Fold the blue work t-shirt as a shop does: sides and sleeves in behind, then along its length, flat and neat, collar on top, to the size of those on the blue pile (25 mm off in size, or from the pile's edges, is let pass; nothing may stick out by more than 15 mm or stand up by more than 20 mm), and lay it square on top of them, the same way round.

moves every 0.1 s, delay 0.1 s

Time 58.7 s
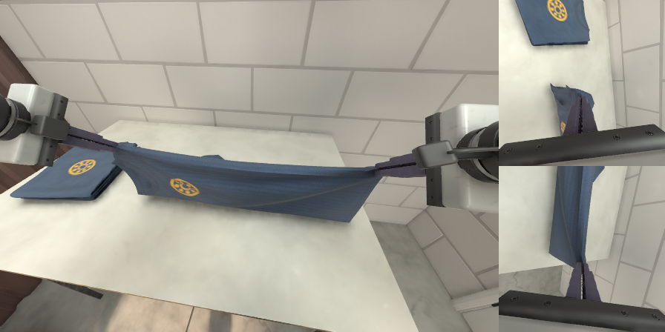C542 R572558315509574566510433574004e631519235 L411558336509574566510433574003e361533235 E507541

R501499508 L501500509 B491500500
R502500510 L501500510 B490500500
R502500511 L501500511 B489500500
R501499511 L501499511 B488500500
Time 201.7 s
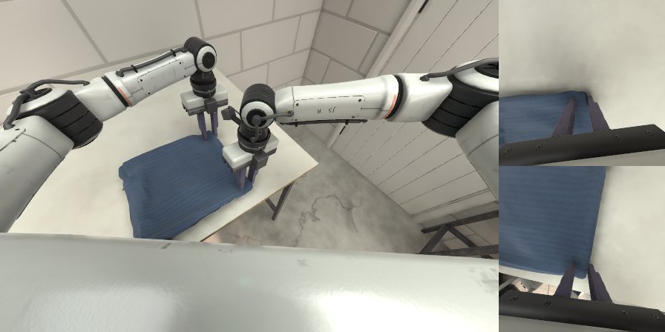C558 R496610305489599493581513557028e576531298 L462610354490599494582512557028e419544302 E503557

R498502499 L497504498
R498503500500500500496 L498504499499500500496
R498502499 L497504498
hold
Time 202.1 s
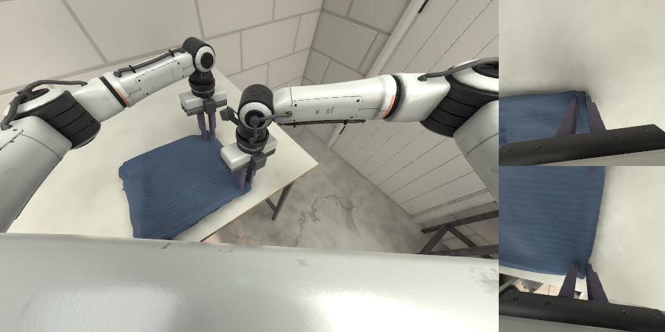C558 R495610305489599493582513556020e575531298 L462610353490599493581512557020e418544302 E503557

hold
hold
R499502500500500499490 L498505499500500500490
R499502500500500499490 L498505499500500500490
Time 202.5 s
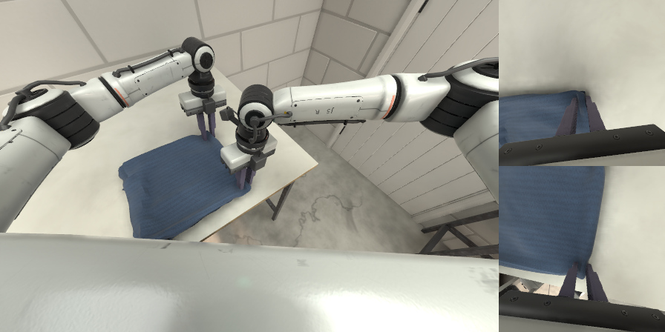C558 R495610305490599493582512556012e575531298 L461610353490599494582512557013e418544302 E503557

R499504500500500500494 L499505500500500500493
R500504500499500500494 L499505500499500500493
R500503500499500500494 L499505499499500500493
hold
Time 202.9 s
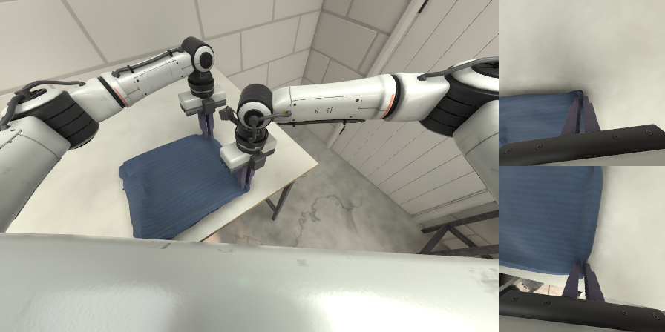C558 R495610305489599493582513556009e575531298 L461610353490599493582512557009e418544302 E503557

R500504500500500500495
R500504500500500499495
R500504500500500499495
hold
hold
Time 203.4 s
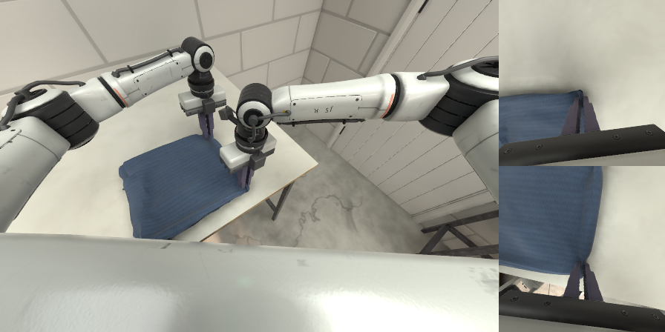C558 R495610305490599493582512556008e575531298 L461610353490599493582512557009e418544302 E503557

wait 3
L499505501
R499500500501500499500 L498500500500500499500
R498493499501500498500 L497494499501500498500
R497485498502500497500 L496485499502500497500
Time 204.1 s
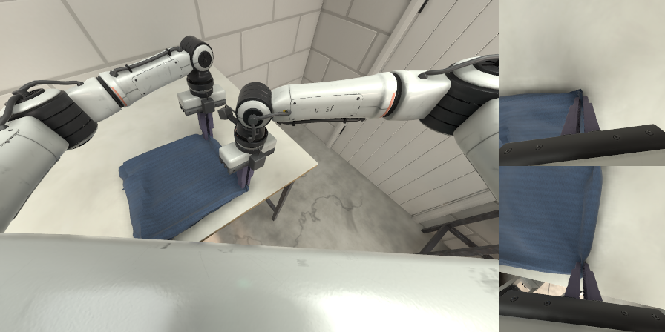C558 R495609304490599494582511557007e575531298 L461609352491599493582511557008e417544301 E503557

R497477497502500497500 L496477498502500497500
R497473497502500497500 L497473498502500497500
R498473498502500496500 L498473498502500497500
R498473498502500496500 L498473499502500496500
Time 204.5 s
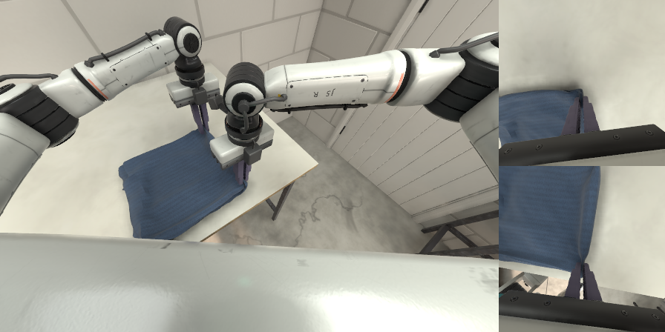C558 R493597303496600497582505557007e571523298 L460597351496600497582505557008e410540300 E503557

R499473499503500496500 L499473499502500496500
R499474499503500496500 L499474499503500497500
R500474500502500496500 L500474500503500497500
R501473501502500496500 L501474501502500496500
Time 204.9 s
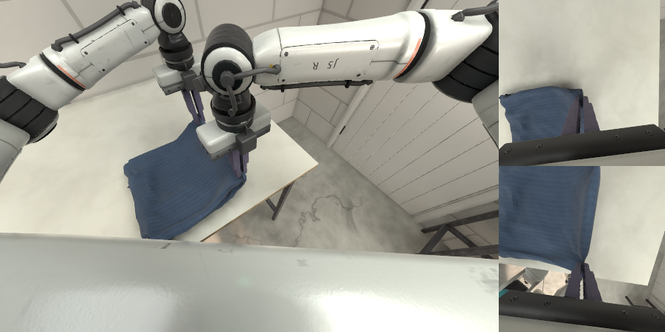C558 R493586303502600501582498557007e567515298 L459586351501600502582498557008e406536298 E503557

R501473501503500496500 L501474501502500496500
R502474501503500496500 L501473501503500496500
R502474501503500496500 L502473502503500496500e496487499
R502474502503500495500 L502474502503500496500e496487499
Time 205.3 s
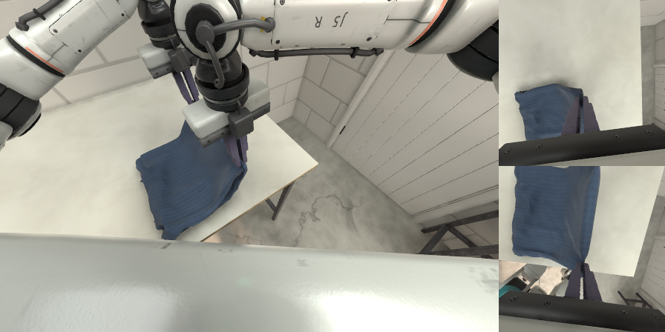C558 R494574303507600506582491557007e564507297 L460574351508600505582491557008e404532298 E503557

R502474502502500495500 L503474502503500496500e495485499
R503474501502500496500e494492497 L503474502502500496500e495482498
R504473502503500496500e494481493 L503473502502500496500e496483498
R504474502503500495500e493472489 L503474502503500496500
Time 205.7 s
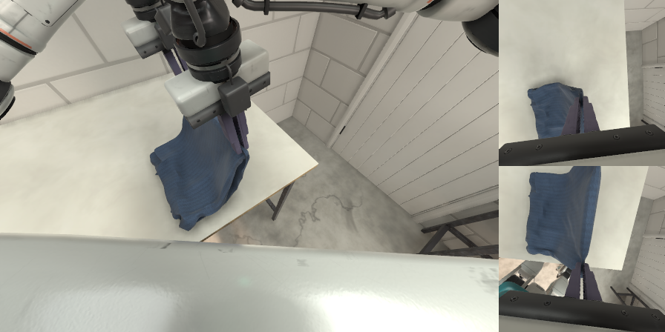C558 R495562304514599509581484556006e561500294 L461562352514599509581483556008e403524297 E503557

R503474502503500495500e493469486 L503474503503500495500
R503474502503500496500e493470485 L504473503503499495500
R504473503503500496500e494471483 L504473503503499496500
R505473503504500495500e493472482 L506473504503500496500
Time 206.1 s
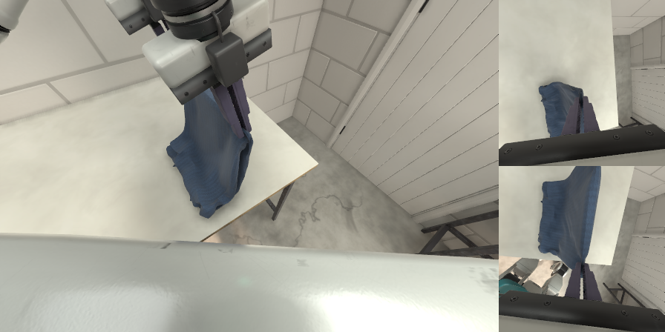C558 R496550305520597514580476556006e558487288 L463550353520597514579475556008e402520296 E503557

R506472504504500495500e493474482 L507473505503500495500
R506472504503499495500e494475481 L507472505504499495500
R507473504503499495500e494477480 L507472505504499496500
R507473505503500495500e494478479 L507473505503500496500
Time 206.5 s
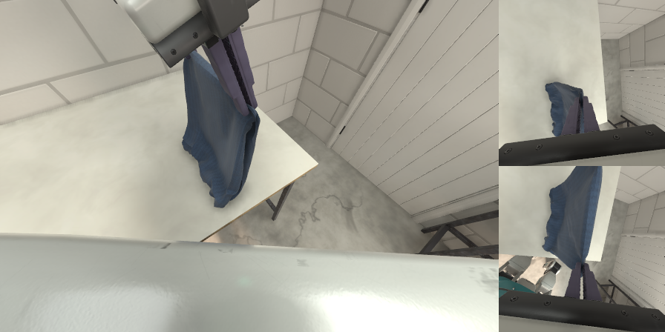C558 R499538307527594519577467555006e555476279 L466538355527595519577467555008e404515297 E503557

R508474505503500495500e494480480 L508474506503500495500
R508475505503500495500e494482480 L507475506504499495500
R508476506504499496500e495484481 L507476505504499496500
R509477506504499496500e496488484 L506477504504500496500
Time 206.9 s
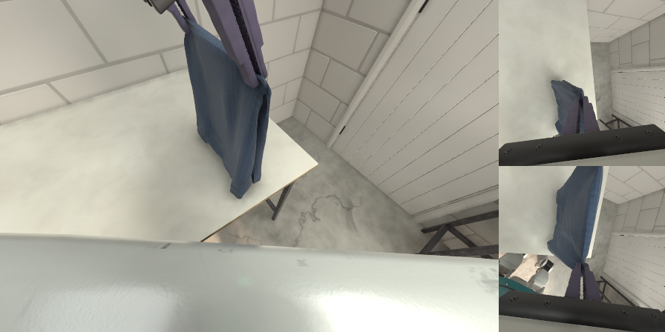C558 R503527309533592524574460553006e552468271 L469527358533592524574460554008e407511297 E503557

R510479507503499495500e495490485 L505479504504499495500
R510481508504497495500e496489484 L503481503504497495500
R510482508505495495500e501490487 L502482502504494495500
R513483509505493495500e506493492 L503482502505492495500
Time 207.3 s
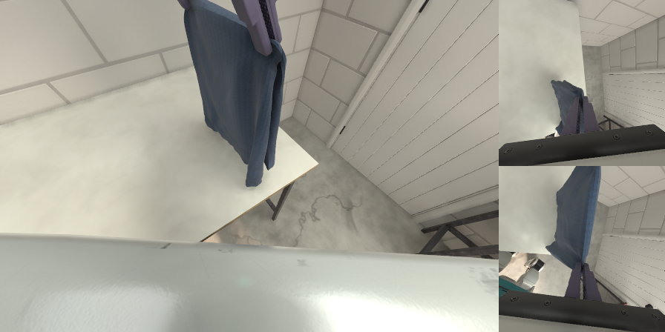C558 R507518312538588530569452554006e552463265 L471518359538587530569451554008e407508296 E503557

R514483512505492495500e509495494 L503484502505492495500
R514484514505492495500e510496495 L503485502504492495500
R515485514504492495500e511497495 L502485502504492495500
R515487514504492495500 L502487502505492495500
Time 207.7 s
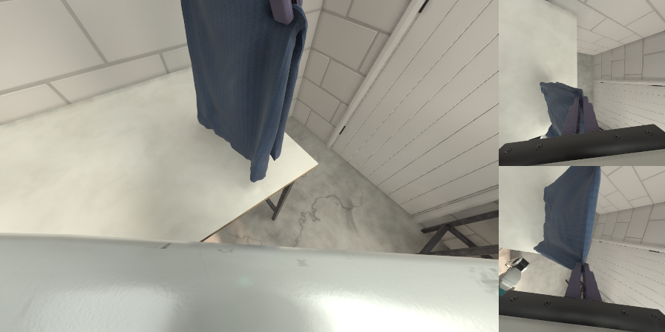C558 R513511318539582541558443558006e556462262 L472512360540582541558443558008e405507295 E503557

R515488514505492495500 L501489501505492496500
R514490513505492495500 L501490501505492496500
R513492513505492496500 L501492500504492496500
R511494513505492496500 L500494499504492496500
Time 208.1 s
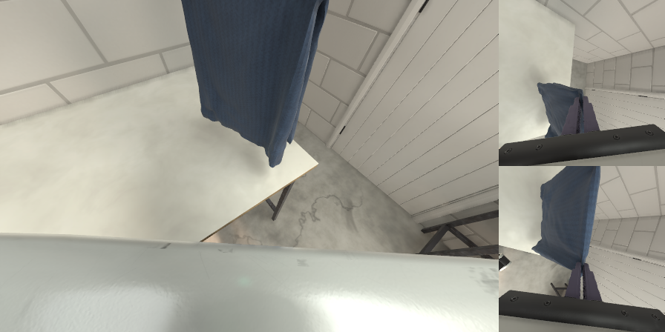C558 R519507324539576551547436560006e562461261 L472507360539576551547436561008e402507294 E503557

R510495512505492497500 L500495499505492497500
R510495512505491497500 L500495498505491497500
R511495512505491497500e521503501 L500496497505491497500
R510496512505491497500 L501496496505492497500
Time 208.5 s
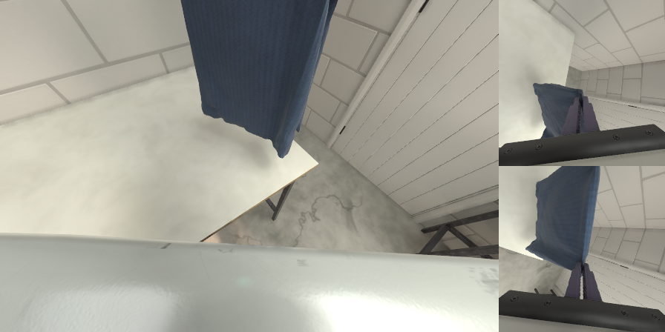C558 R524505330535570562536429561006e570461260 L472505359535570562535429561008e399508292 E503557

R509497512504491497500 L501497496504492497500
R508497512504492497500 L500497496504491498500
R508497512505492498500 L501497496505491498500
R509498512505491498500 L501497496505491498500
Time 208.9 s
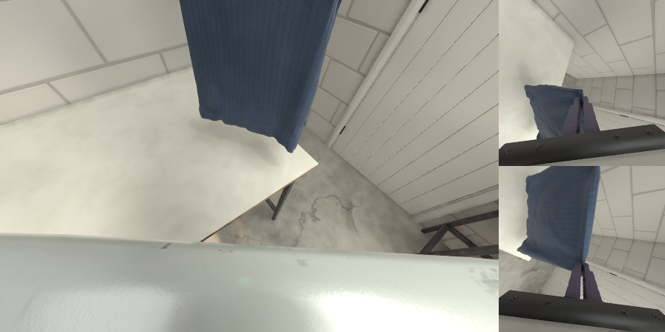C558 R527504335529565571525424560006e578463260 L473504357529565571525424560008e398508291 E503557

R509498513504491498500 L501498496504491498500
R508498513504491499500 L502498495504491499500
R507498513504490499500 L502498495504490499500
R507498513504490499500 L503498495504490499500
